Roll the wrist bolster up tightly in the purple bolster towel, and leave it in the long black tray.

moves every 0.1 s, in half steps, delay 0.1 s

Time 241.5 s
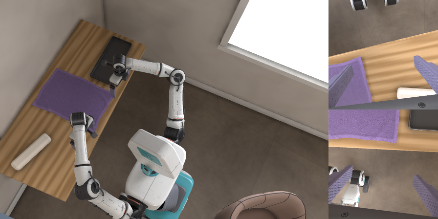C565 R486906464500600500544500590128e558858461 L447900383500600500456500410128e463847311

hold
R500496500 L500496500
R500486500e500486500 L500486500e500486500
R500474500e500472500 L500474500e500472500
R500462500e500462500 L500462500e500462500
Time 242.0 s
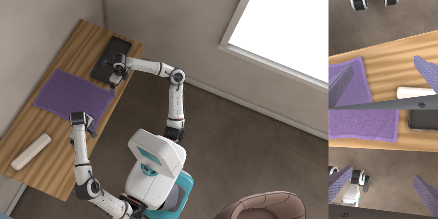C565 R486904464500600500544500590128e558857461 L447897383500600500456500410128e464846312

R500452500e499458498 L500454500e501460502
R500448500e497456497 L500450500e501458502
R500456500e499458498 L500456500e501458502
R500460500e500460500 L500460500e500458500
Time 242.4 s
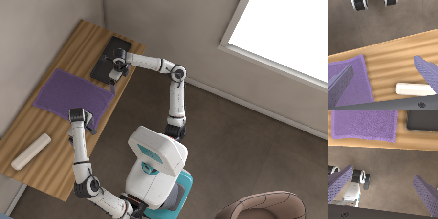C565 R486893464500600500544500590128e558848460 L447887383500600500456500410128e464837312

R500460500e500460500 L500460500e500460500
R500460500e500460500 L500458500e500460500
R500460500e500460500 L500460500e500460500
R500460500e500460500 L500462500e500460500
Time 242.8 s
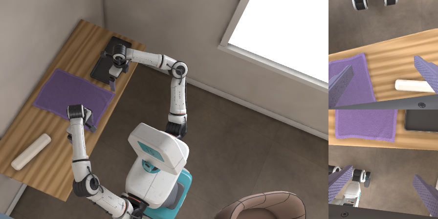C565 R486885464500600500544500590128e558839460 L447878383500600500456500410128e464828312

R500462500e500460500 L500462500e500460500
R500462500e500460500 L500460500e500460500
R500462500e501462502 L500462500e500460500
R500462500e501460502 L500462500e500460500
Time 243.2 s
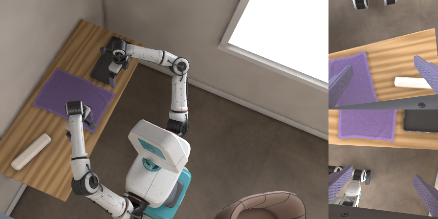C565 R486876464500600500544500590128e558830460 L447870383500600500456500410128e464820312

R500464500e501460502 L500462500e497460499
R500470500e503462503 L500470500e497460497
R500482500e503476503 L500484500e497474497
hold
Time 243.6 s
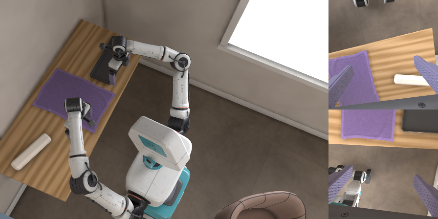C565 R486869464500600500544500590128e558822461 L447862383500600500456500410128e464811312

hold
hold
hold
hold
B500500498
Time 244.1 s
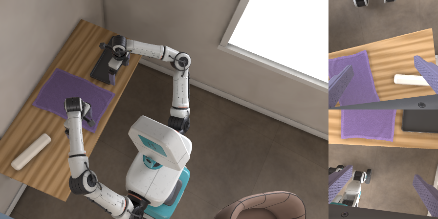C565 R486869464500600500544500590128e558821461 L447862383500600500456500410128e463810311

B499500491
R500500500 B498500479
R503500501 B498500467
B497500457
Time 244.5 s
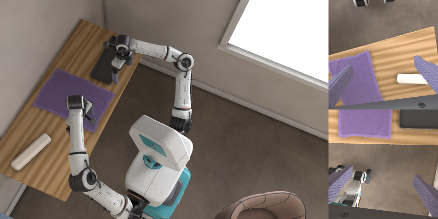C565 R491869466500600500548500588128e562821460 L449862387500600500452500412128e463810314

L501500502 B496500448
R503500501 L501500502 B495500440
B495501433
B495501428
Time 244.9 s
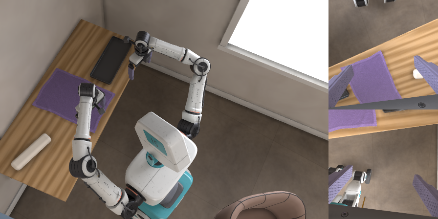C565 R515869473500600500562500578128e582821456 L460862402500600500438500422128e461810327

B495500424
B494500422
L503498501 B494500422
B495501425
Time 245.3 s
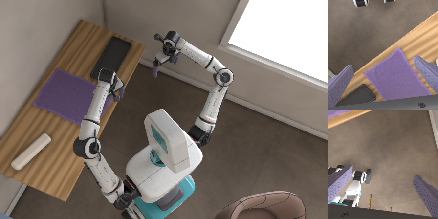C565 R554869476500600500580500559128e617821440 L482862422500600500420500440128e464810350

B495501428
B495500433
B495500440
L500500500 B496500449
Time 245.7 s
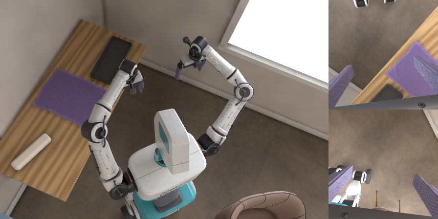C565 R583869471500600500591500542128e637821422 L502862432500600500409500458128e470810366

B497500458
B498500468
R498500501 L497500499 B499500479
L497500499 B500500490
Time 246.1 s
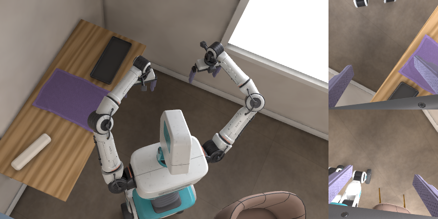C565 R597869466500600500595500532128e646821412 L513862436500600500405500468128e474810374

R496500500 B504500498
B513500500
B526500498
B537500497
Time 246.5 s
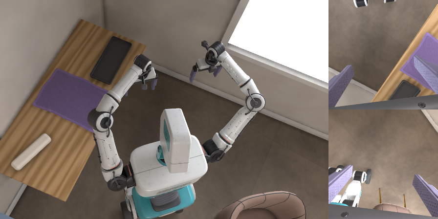C565 R596868469500600500595500532128e646821414 L512862439500600500405500468128e473810376

R499502507 B547500496
B554500495
B560500495
B563500495
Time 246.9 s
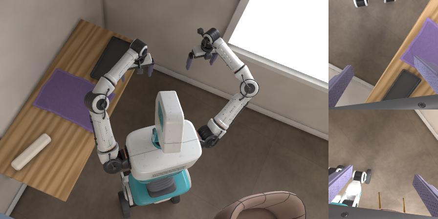C565 R590869492500600500595500530128e638821438 L506862464500600500405500470128e465810402

B565499494
B565499494
B562500495
B557500495
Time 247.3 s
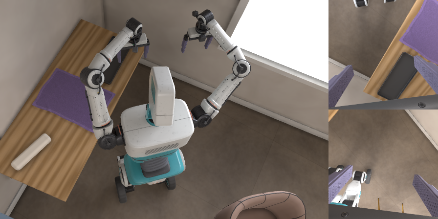C565 R584869519500600500596500529128e631821463 L499862492500600500404500471128e458810431

B550500496
B541500497
B531500497
B521500498
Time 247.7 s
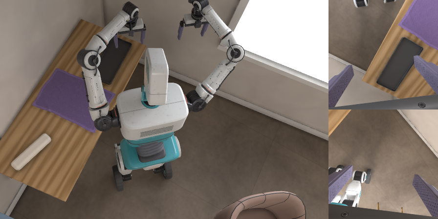C565 R581869535500600500596500528128e627821478 L495863509500600500404500472128e454810446

B509500499
B502500504
B500500514
B501500525
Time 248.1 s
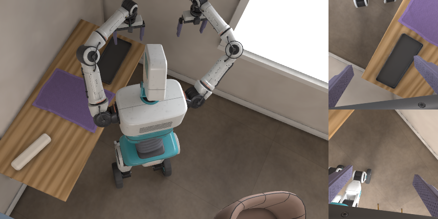C565 R578869539500600500596500529128e625821484 L493862512500600500404500471128e451810451

L496502502 B502500536
R496500502 B503500546
L497498499 B504500555
B504500563
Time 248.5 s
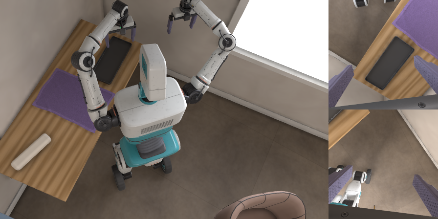C565 R559869545500600500591500542128e613821497 L479862507500600500409500458128e446810441

B504500569
B504500574
L499500498 B504500576
R497500499 B505500578
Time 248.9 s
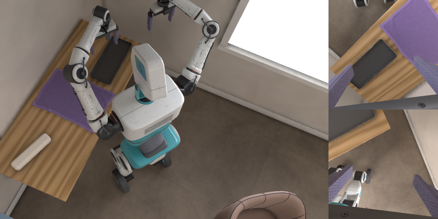C565 R532869550500600500581500558128e597821511 L460862496500600500419500442128e441810428

B505501577
B504501575
B504500571
B504500566
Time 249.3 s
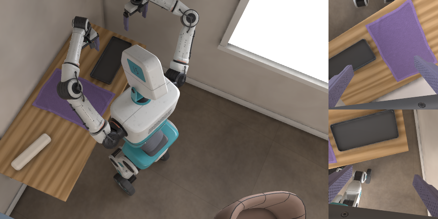C565 R498869548500600500566500576128e570821525 L440862479500600500435500424128e438810408

B503500559
R501502502 B502500550
R503500501 B502500541
L503500501 B502500530
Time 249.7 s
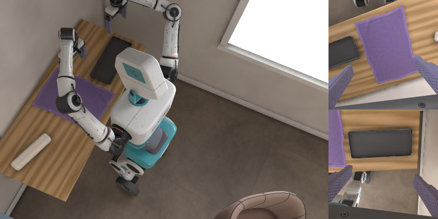C565 R472869541500600500551500586128e545821533 L429862463500600500450500414128e440810390

R503500501 B502500519
B501500508
R503500501 L502500504
hold
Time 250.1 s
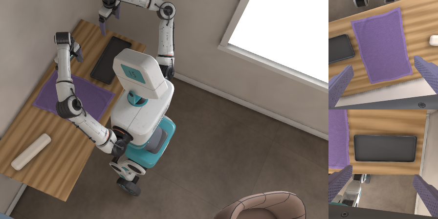C565 R468869539500600500547500588128e540821534 L427862460500600500453500412128e440810387

hold
hold
R499514487500508500500e503510507 L491512489500494500500
R502532473500520500500e506518515 L481526473500488500500
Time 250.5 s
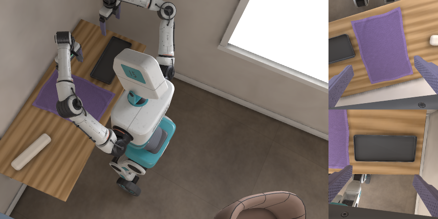C565 R468869539500600500548500588128e541821534 L427863460500600500453500412128e440810388

R503556454500534500500 L466546453500478500500
R504574436500546500500e510522515 L455562436500468500500
R505586427500554500500e504526516 L446572425500464500500
R503590423498556501500e494530517 L443576424500462500500
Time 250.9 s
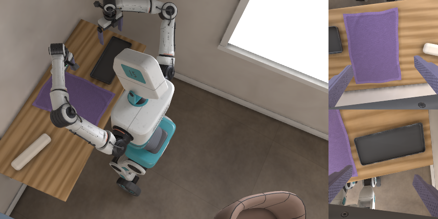C565 R469882528500600501571500571128e542825537 L418874449500600500471500404128e436811378

R505592422498556501500e488522513 L445578423500462500500
R505592422498558501500 L444576421500462500500e468534431
R505592422498558501500e469512504 L444576421500462500500e458554429
R505590422498558501500e458514504 L442578422500462500500e461560432
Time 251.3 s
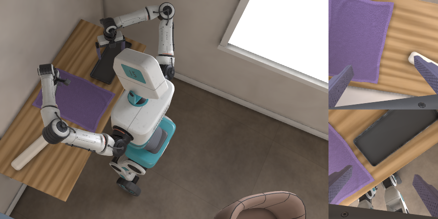C565 R470903511500600501594500535128e540829539 L406891432500600500500500400128e429816362

R505590422498558501500 L443576424500462500500e468564433
R505590422498558501500 L445576423498462501500e472570436
R505590422498556501500e426512487 L444576421498462501500e480564441
R503586428498554501500e421522487 L442578422500462500500e486564445
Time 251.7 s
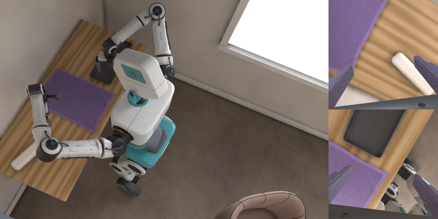C565 R471923494500600501600500492128e528829538 L394908415500600500528500404128e422831347

R503570443498544501500e432518482 L443578424500462500500e492560449
R502548458498532501500 L443576424498462501500e496560454
R502526478498518501500 L445576423498462501500e499556460
L445576423501462502500e503546464
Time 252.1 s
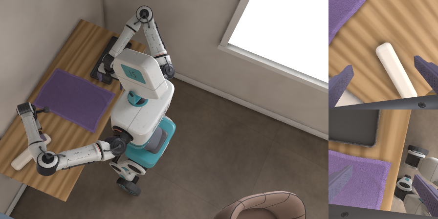C565 R471936482500600500593500464128e513833534 L381925398501600500555500416128e419844336

R500500500 L446572425501464502500e502552469
R500498500500500500500 L451568432498466501500
L462552449498474501500
L476532467499484503500
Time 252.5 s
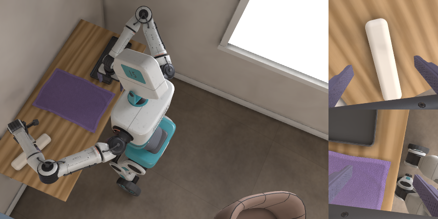C565 R471937482500600500593500463128e512833534 L369941382501600500576500435128e419856329

L490514485
hold
L498498501500500500500
hold
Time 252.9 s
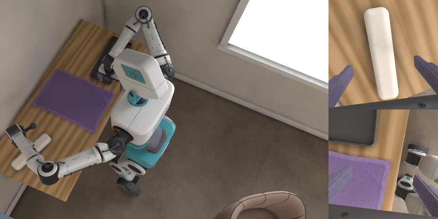C565 R471937482500600500593500463128e512833534 L368943380500600500578500438128e420857329

L501500502
L501502502500500500472
L500512500
L499526498
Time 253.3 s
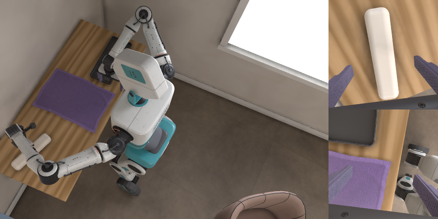C565 R471937482500600500593500463128e512833534 L367943380500600500578500438128e419857329

L498546494
L497560493
L498564494
L497556497
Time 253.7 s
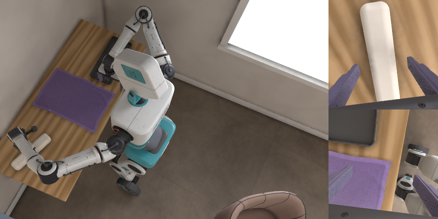C565 R471937482500600500593500463128e512833534 L367954379500600500578500438100e418860330

L498538501
L500520500
L500508500
hold
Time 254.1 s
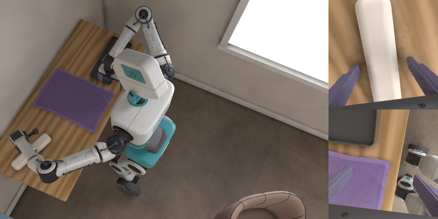C565 R471937482500600500593500463128e512833534 L367961379500600500578500438100e417864332

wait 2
L500500500500500500460
L500500500500500500460
L500500500500500500460
L500500500500500500460
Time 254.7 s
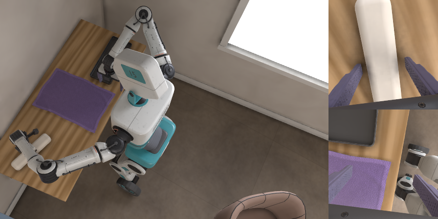C565 R471937482500600500593500463128e512833534 L367962379500600500578500438079e417864332

L500500500500500500460
L500500500500500500490
L500500500500500500490
L500500500500500500490
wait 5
R500500500500500500460 L501488502
R500500500500500500460 L505476507
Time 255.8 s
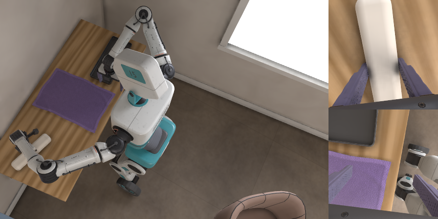C565 R471937482500600500593500463128e512833534 L367962379500600500578500438061e417864332

R500500500500500500460 L517462526e501478502
L531454545e499474507
R500500500500500500460 L547460572500496500500e494476517
R500502500500500500460 L560476590500492500500e488478533
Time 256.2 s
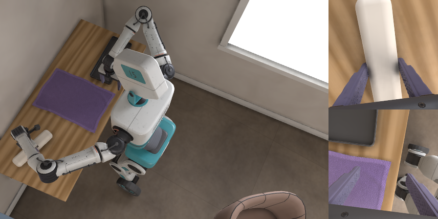C565 R471937482500600500593500463088e512833534 L370954384500600500578500438061e418860332

R500502500500500500460 L567488600500490500500
R500500500500500500460 L568494602501490497500
R500498500500500500469 L570500603501488497500
L570500603502488499500
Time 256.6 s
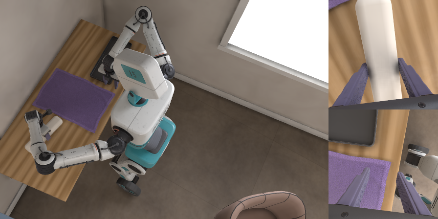C565 R471937482500600500593500463048e512833533 L384951405500600499582500443061e414856341

L567498600502488499500e485486580
L564498599502488499500
L567500600500488500500
L569500599500488500500
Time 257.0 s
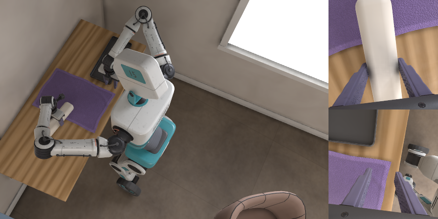C565 R471937482500600500593500463048e512833533 L399951427500600500587500451061e411854359

L568500602502486499500
L566502603502488499500
L563514597502492499500
L558524589503494501500e521512589
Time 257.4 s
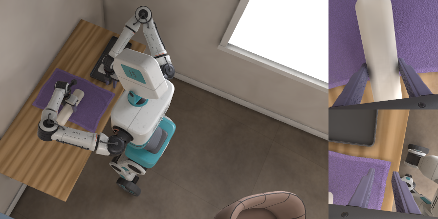C565 R471937482500600500593500463036e512833533 L414951449500600499592499460061e412855380

L543532564
L527534539
R500500500 L511528517
L502518506
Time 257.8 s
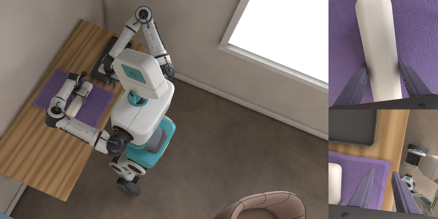C565 R471937482500600500593500463036e512833534 L424958464500600500593500462061e416859396

L498508501500500500500
hold
hold
L500500500500500500523
hold
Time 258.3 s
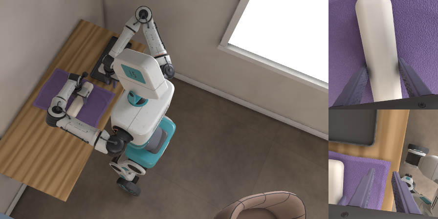C565 R471937482500600500593500463036e512833534 L424960464500600500593500462061e416861397

hold
hold
L499496498
L499486498
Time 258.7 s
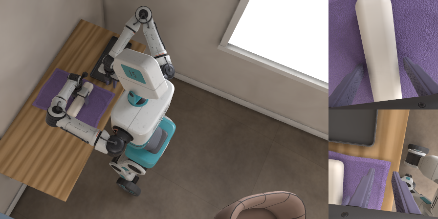C565 R471937482500600500593500463036e512833534 L424960464500600500593500462084e416861397

L502472499
L507454491
R499504498 L513440479
R498514494498500501500 L529450460
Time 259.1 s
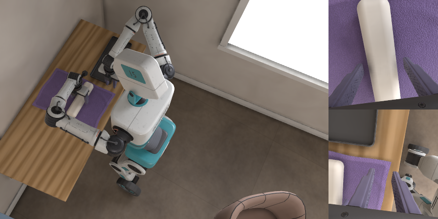C565 R471937482500600500593500463036e512833534 L425954463500600500593500462084e415857395

R494524490 L541468442
R492536486498500501500 L549486428
R489544483496500502500 L550500421501500497500
R488548481 L549518419e491488447
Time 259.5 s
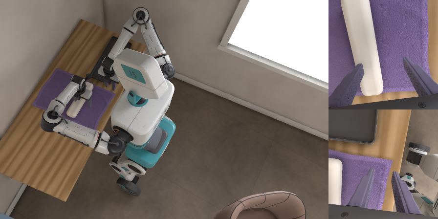C565 R470943480500600499593500463036e507837533 L434946449500600501593501462084e413849382

R489548483496500502500e469536498 L546530423503500497500
R490544485496500502500e480546508 L543536424504500498500
R490538485497502503500e483542505 L539534430504500498500
R494524490 L529526449503500497500
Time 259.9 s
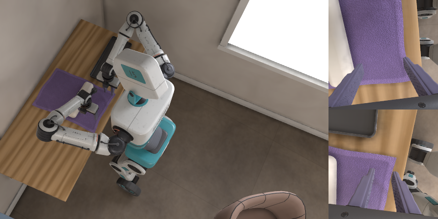C565 R468952477499600496593499463036e502844533 L443952435501600503593501462084e412849374

R496512495498500501500 L518516469
L507508486
hold
R500500500
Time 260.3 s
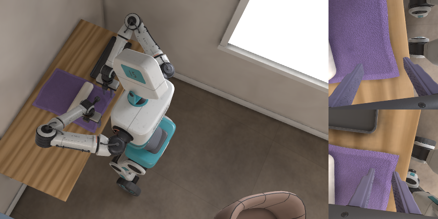C565 R467956475498600495593500462036e500847533 L447956427502600505593500462084e411851368

hold
L500500500500500500460
R500506500 L500506500500500500460
R500516500 L501516497500500500460
R499524498 L501524497
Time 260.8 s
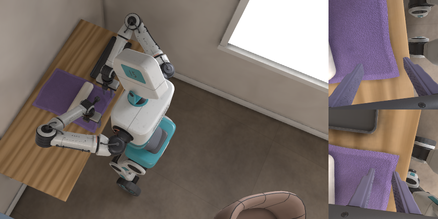C565 R467956475498600495593500462036e500848533 L447956427502600505593500462084e411851369

R498530496e489528500 L499528498
R499526498e496534506 L499528498500500500468
R500520500e498530505 L500522500
R500514500e500518504 L500512500
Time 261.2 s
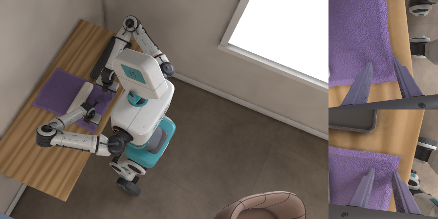C565 R466962475498600495593500462036e498853533 L447962426502600505593500462044e410855370

R500508500 L500508500
hold
hold
R500504500
L500504500
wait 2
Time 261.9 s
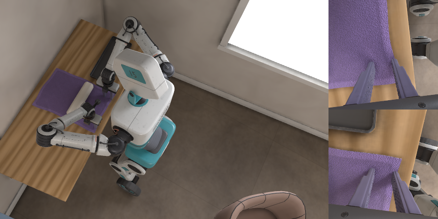C565 R466964475498600495593500462036e498855533 L447964426502600505593500462035e410856371

R500504500500500500490 L499504498500500500490
R500504500500500500490 L499504498500502500490
R500504500500500500490 L500504500500500500490
hold
R502504499500500500490 L499504498500500500490
R502504499500500500490 L499504498500500500490
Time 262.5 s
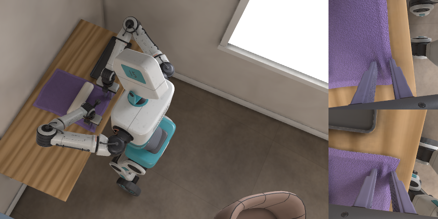C565 R466964475498600495592500462027e498855533 L447964426502600505593500462026e410856371

R502504499500500500492 L500504500500500500490
R502504499499500498492
R502504499499500498492
R500504500500500500495 L499504498500500500492
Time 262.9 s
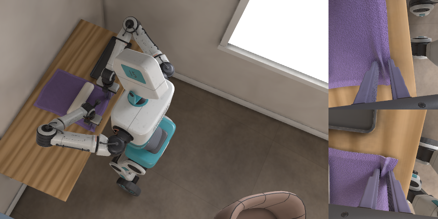C565 R466964475498600495592500462010e498855533 L447964426502600505593500462016e410856371

R502504499500500500495 L499504498500500500492
hold
hold
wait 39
R499492503 L497492499
